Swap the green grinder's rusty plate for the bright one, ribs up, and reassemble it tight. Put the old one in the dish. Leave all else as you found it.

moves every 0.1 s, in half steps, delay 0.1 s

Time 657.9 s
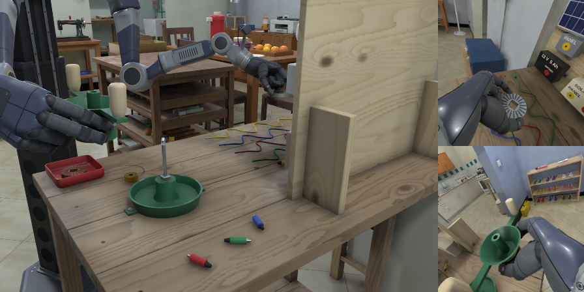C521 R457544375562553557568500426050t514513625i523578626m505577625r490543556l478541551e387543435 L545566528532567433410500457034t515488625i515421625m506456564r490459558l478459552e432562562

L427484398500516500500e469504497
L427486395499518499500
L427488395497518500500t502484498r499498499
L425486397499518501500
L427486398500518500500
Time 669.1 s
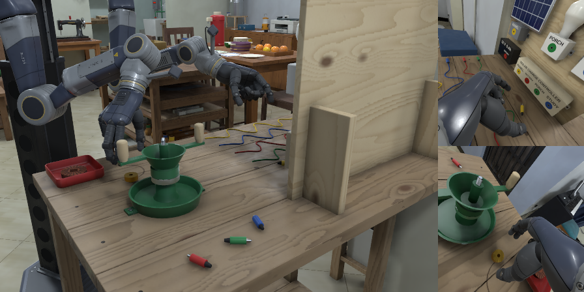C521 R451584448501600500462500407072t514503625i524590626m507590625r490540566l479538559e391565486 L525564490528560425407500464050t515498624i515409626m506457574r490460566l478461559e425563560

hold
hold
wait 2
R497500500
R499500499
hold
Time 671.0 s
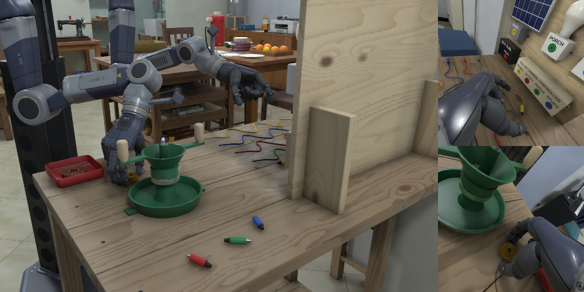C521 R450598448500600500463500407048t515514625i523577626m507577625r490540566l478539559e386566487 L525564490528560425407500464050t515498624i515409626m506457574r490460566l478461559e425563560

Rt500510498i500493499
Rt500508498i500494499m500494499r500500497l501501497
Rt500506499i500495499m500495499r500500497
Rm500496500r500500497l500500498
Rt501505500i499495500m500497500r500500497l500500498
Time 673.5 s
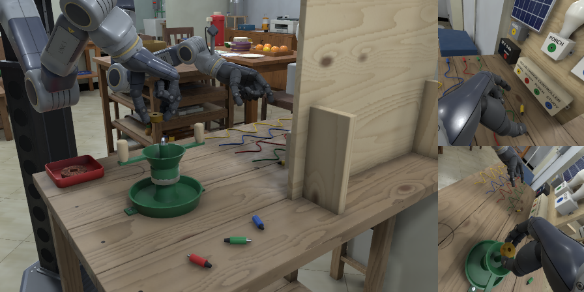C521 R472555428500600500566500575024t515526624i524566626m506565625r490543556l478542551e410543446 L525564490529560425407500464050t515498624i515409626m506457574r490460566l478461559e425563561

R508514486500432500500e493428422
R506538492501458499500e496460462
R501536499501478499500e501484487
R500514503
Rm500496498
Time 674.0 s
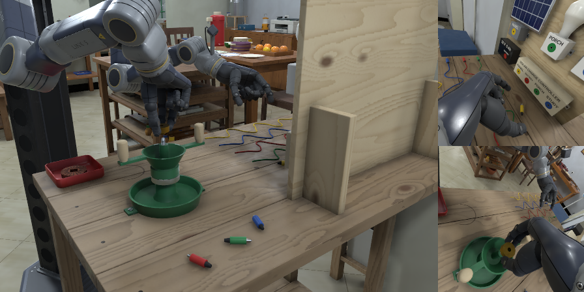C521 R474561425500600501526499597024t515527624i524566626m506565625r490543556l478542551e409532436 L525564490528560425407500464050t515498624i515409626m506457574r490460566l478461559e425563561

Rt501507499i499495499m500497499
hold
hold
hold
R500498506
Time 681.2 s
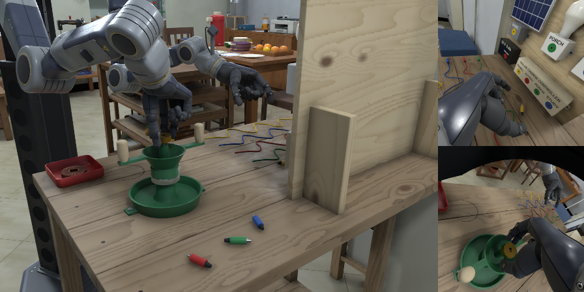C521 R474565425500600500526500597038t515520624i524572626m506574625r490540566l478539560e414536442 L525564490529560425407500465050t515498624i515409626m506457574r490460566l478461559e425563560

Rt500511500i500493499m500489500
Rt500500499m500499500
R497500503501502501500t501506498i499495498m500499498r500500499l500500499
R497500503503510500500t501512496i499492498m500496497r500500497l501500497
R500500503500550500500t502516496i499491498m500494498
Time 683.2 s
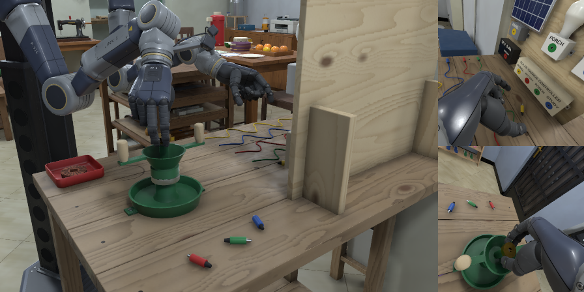C521 R474566425501600500475501403024t515526624i524565626m506565625r490542556l478542551e417552473 L526564490529560425407500464050t515498624i515409626m506457574r490460566l478461559e425563560

R497496500500568503500e564454524
R497496500500568500500e575444552
R499496501500574500500e581426558
R499496501501578501500e582406542
R500496503500562503500e562414523
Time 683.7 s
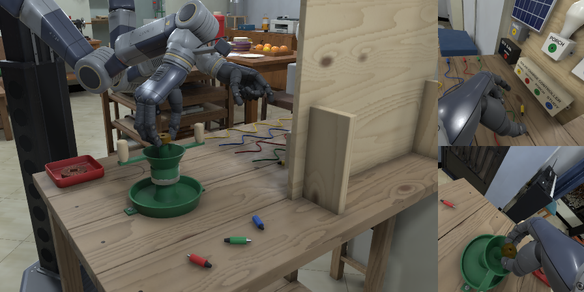C521 R474566425501600500419501441024t515526624i524564625m506564625r490542556l478542551e436535484 L526564491529560425407500464050t515498624i515409626m506457574r490460566l478461559e425563561

R500496503499530501500
hold
hold
hold
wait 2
R497496500
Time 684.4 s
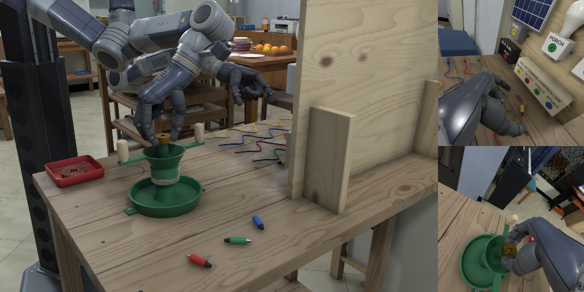C521 R474566425500600500409500459024t515526624i524565625m506565625r490542556l478542551e440530485 L526564490528560425407500464050t515498624i515409626m506457574r490460566l478461559e425563561

hold
R497494500
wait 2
Rt503508498i499495499m500497499
Rt500501500i500499500m500499500e507490504
Rt500499500i500501500m500501500
R497496500500492500500t500498500i500503500m500503500
R499500501501452499500t500497500i500504500m500504500
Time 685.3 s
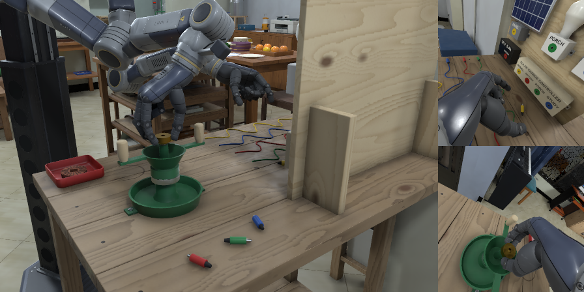C521 R474565424500600500410500457028t514524624i524566626m506567625r490542556l478542551e440529486 L525564490528560425407500464050t515498624i515409626m506457574r490460566l478461559e425563561

R497502503501406499500t501495500i500507500m500507500r500499502l500499501
R499500504500386500500r500499504l500499504
R499498504499382501500t500498500l500499503
R497498503499382501500r500499506l501499505
R499500501500382500500l500500503
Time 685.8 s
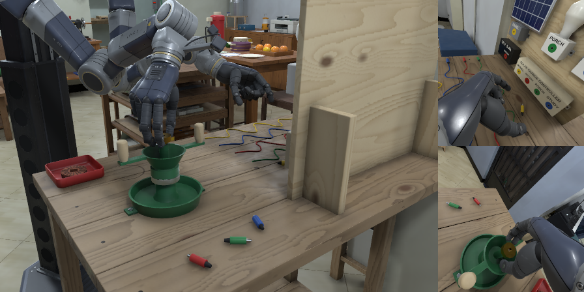C521 R474566425500600501488501401039t515519624i524573626m506574626r490541561l478540555e422550495 L525564491528560425406500465050t515498624i515409626m506457574r490460566l478461559e425563560

R499500499500382500500r500499505l500500503
R497498500500382500500r500500502e460526480
R497498500500382500500r500500501l500500501
R497500500501382499500r500500501l500500501
R499500501501382499500l501499502
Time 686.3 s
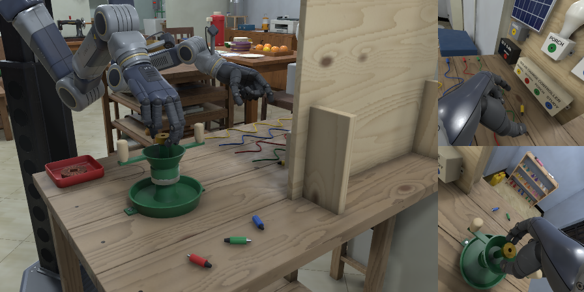C521 R474566425499600500584501446039t515519624i524573626m506574626r490540566l478540558e413556488 L525564490528560425407500465050t515498624i515409626m506457574r490460566l478461559e425563560

R499500501501380499500
R499498501503380500500
R497498500503382500500e542452418
R496498501501382499500
R497496503500386500500e521448414
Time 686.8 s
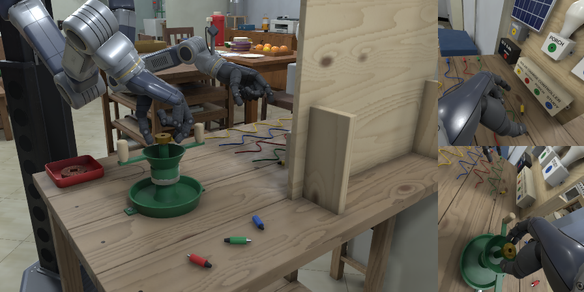C521 R474566425500600500585500552039t515519624i524573626m506574626r490540566l479539560e421547468 L526564490528560425407500464050t515498624i515409626m506457574r490460566l478461559e425563561

R497496500500414500500e490466411
R496498499500444500500e466482418
R493500501501458499500e465484431
R496498504501460499500e475474441
R500498503500460500500e484466445
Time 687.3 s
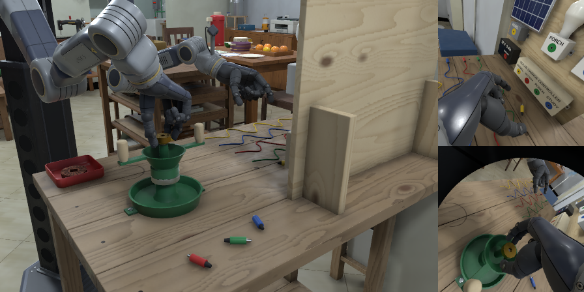C521 R474565425500600500542500591039t515519624i524573626m506574626r490540566l479539560e415540448 L525564490529560425407500465050t515498624i515409626m506457574r490460566l478461559e425563561

R499500501500466500500e492468458
R499500501500482500500
hold
R499498504500500500500
hold
hold
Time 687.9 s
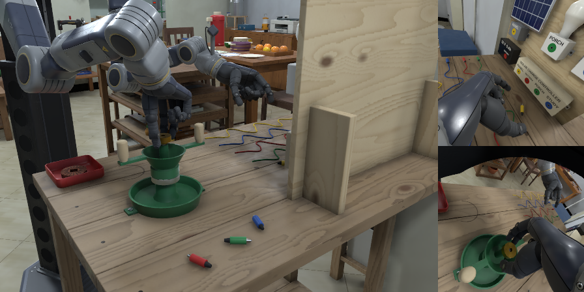C521 R474566425500600500527500596039t515519624i524573626m506574626r490540566l479539560e414536442 L525564490528560425407500464050t515498624i515409626m506457574r490460566l478461559e425563561

hold
hold
R499500504
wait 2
R500498503t500503500i500497500m500497500
Rt500511500i500488500m500489500
Rt500512500i500488500m500488500
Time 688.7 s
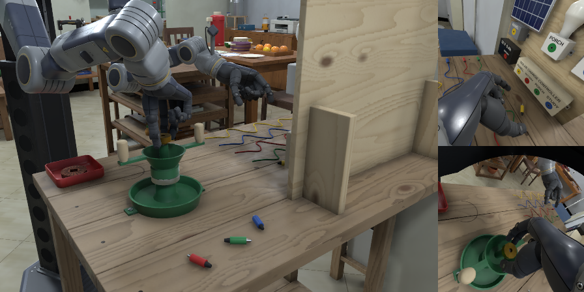C521 R474566425500600500527500596031t515523624i524569626m506569626r490540566l479539560e414536442 L525564490528560425407500464050t515498624i515409626m506457574r490460566l478461559e425563561

Rt500509500i500493500m500494500
Rt501503499i499497499m500498499
R499498501500508500500t501509497i498495498m500496497r500500498l500500498
R500498503500550500500t502514495i498492497m500493496r500500497
R500498503499594499500t502515496r500500497l501500497
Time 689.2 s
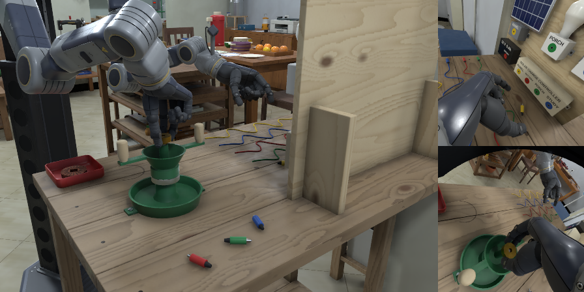C521 R474566425500600500542500591024t514526624i524565626m506565625r490540565l479539558e412540444 L526564490528560425407500464050t515498624i515409626m506457574r490460566l478461559e425563561

R499498501499614499500t502516496i499491497m500494498r500500497
R499498501500618500500i499492498r500500497l501501497
R500498503500618500500i499491498r500500497
R500498503500618500500r500500497l500500498
R500498503500618500500r500500497l500500498
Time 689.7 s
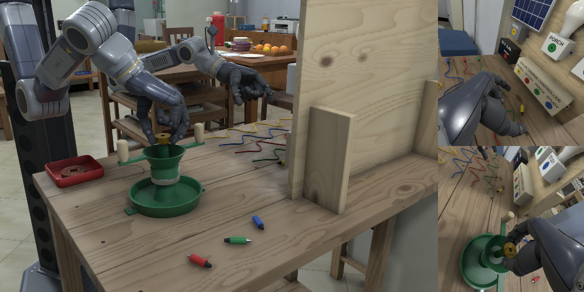C521 R474566424500600500600500504023t513526624i525564626m507565625r491540560l479540554e400557462 L525564490528560425407500465050t515498624i515409626m506457574r490460566l478461559e425563561

R499498504500618500500
R499498504500618500500t504515496r499501498l500501498
R500498503499618501500
R500498503499618501500
R500498503499618501500i498491497r500501499l500501499
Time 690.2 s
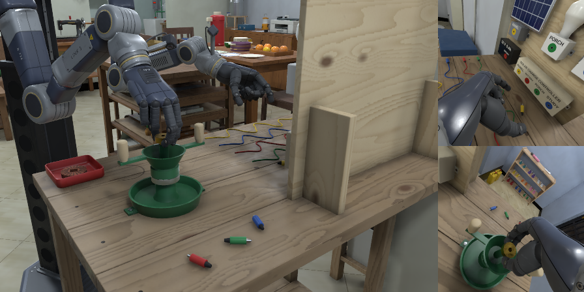C521 R474566424500600500548500412023t514526624i525564626m507565625r490541557l479541552e402560473 L525564490529560425407500464050t515498624i515409626m506457574r490460566l478461559e425563561

R500498503499618501500
R500496503500616500500
R500496503501600501500t504515496m499494498r500502499
R499496501500580503500
R499494501501572501500e568452526
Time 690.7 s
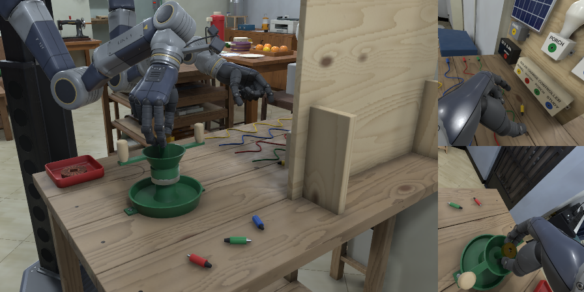C521 R474566424501600500455500411023t514526624i524564625m506564625r490543556l478542551e420550474 L526564490529560425407500464050t515498624i515409626m506457574r490460566l478461559e425563561

R497494500500574500500e582438554
R499494501500576500500e586420555
R500496503501578501500t505517496i499493498m500496499e583404538
R501496504501558501500e559420517
hold
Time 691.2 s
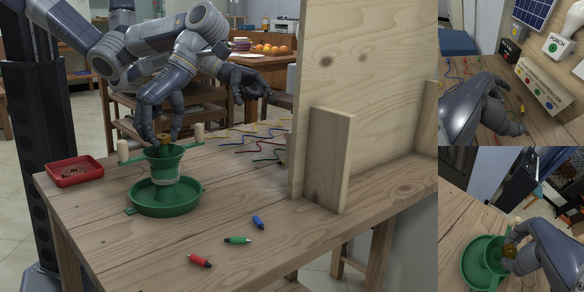C521 R474566425500600499410500457023t514526624i524564625m506564625r490543556l478542551e439531485 L526564491528560425407500464050t515498624i515409626m506457574r490460566l478461559e425563561

hold
hold
Rt504515497
Rt502507499i499496499m500498499
R499496501503500500500t500499500i500501500m500501500e508486503
Rt500499500i500502500m500502500e510484504
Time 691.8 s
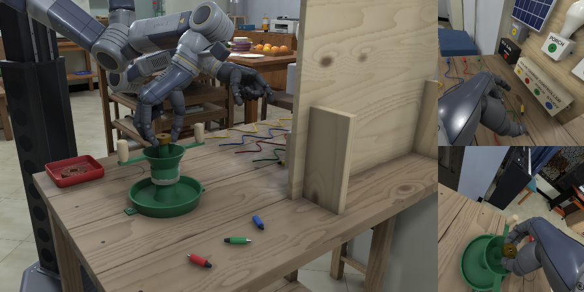C521 R474566425500600500409500459025t514524625i524564626m506564625r490543556l478542551e440530486 L526564490528560425407500464050t515498624i515409626m506457574r490460566l478461559e425563561

R501496501500492500500t500498500i500503500m500503500e506490511
R503498503500450500500t500497500i500504500m500504500e487522544
R500498503501406499500t501494500i500508500m500508500r500499502l500499502
R497498506500386500500t501497500m500508500r500499504l500499503
R499496504500382500500m500504500r500497505l501497504e429574540
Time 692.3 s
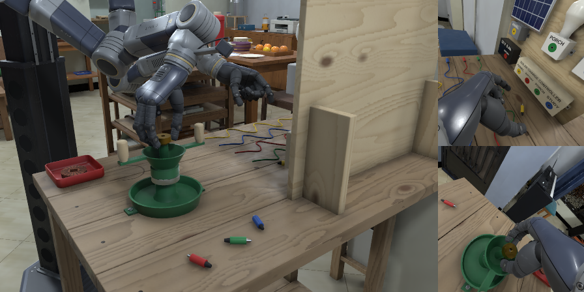C521 R474566425501600500446501416039t514519625i524573626m506574625r490542558l478541553e432540497 L526564491528560425407500465050t515498624i515409626m506457574r490460566l478461559e425563561

R499498501500380500500i499501500r500499506l501499505
R497500500499382501500l500500503e429560494
R499500501499382501500r500501503l500500503
R499498501500382500500r500500502
R499498501501382499500
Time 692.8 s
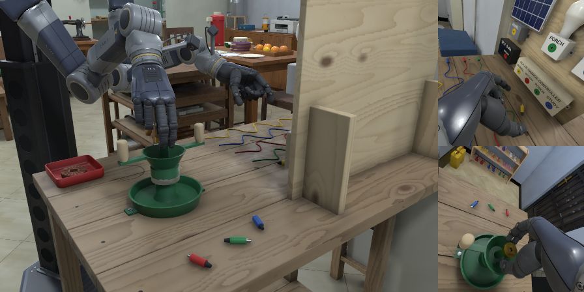C521 R474566425499600500552500415040t514519625i523574626m506574625r490541565l479539558e415555495 L525564490528560425407500465050t515498624i515409626m506457574r490460566l478461559e425563560

R499500501501382499500r500499501l500500501
R499500501500382500500
R499500501500380500500
R497498500503380500500e542462421
R497498500503382500500
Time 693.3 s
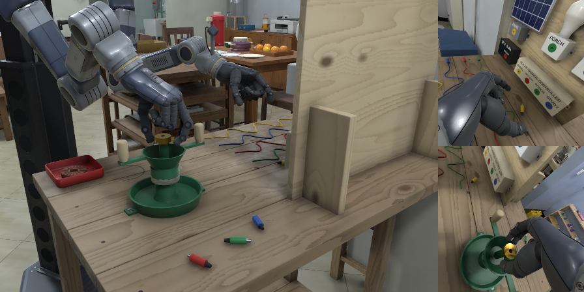C521 R474566425499600499600501510040t514519625i523574626m506574625r490540566l478539559e419551479 L525564490528560425407500464050t515498624i515409626m506457574r490460566l478461559e425563561

R499496501503394500500
R496498501503406500500
R497496500500420500500e499468425
R497496500499440499500e472486424
R496498501500456500500e463492429
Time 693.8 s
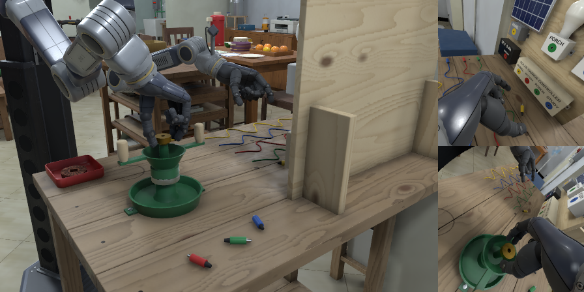C521 R475566425500600499560500580040t514519625i523574626m506574625r490540566l478539559e421543458 L526564490528560425407500464050t515498624i515409626m506457574r490460566l478461559e425563561

R496500504501462501500e469486438
R497500503500464500500e476478445
R499500501501464499500e483472452
R499498501501466499500e492468458
R497498503500480500500
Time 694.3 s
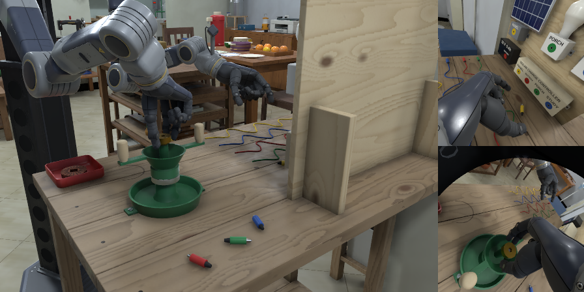C521 R474566425500600500529500596040t514519625i523574626m506574625r490540566l478539559e414537443 L525564490528560425407500465050t515498624i515409626m506457574r490460566l478461559e425563561

hold
hold
R500498503500500500500
hold
hold
Rt501505500i500495500m500495500
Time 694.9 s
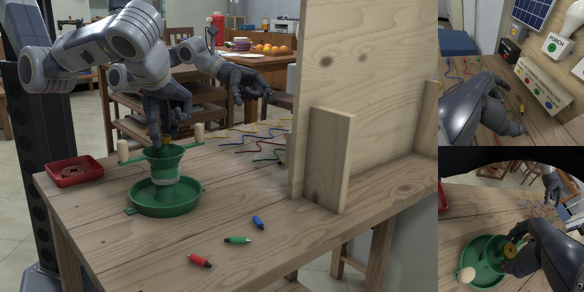C521 R474566425500600500526500596040t514519625i523574626m506574625r490540566l478539559e414536443 L525564490528560425407500464050t515498624i515409626m506457574r490460566l478461559e425563561

Rt501513500i500487500m500488500
Rt500512500m500488500
Rt500505499i500498499m500498499
Rt501509497i499497498m500499498r500501498l501500498
R499498501500510500500t501515495i499494497m500496497r500500497
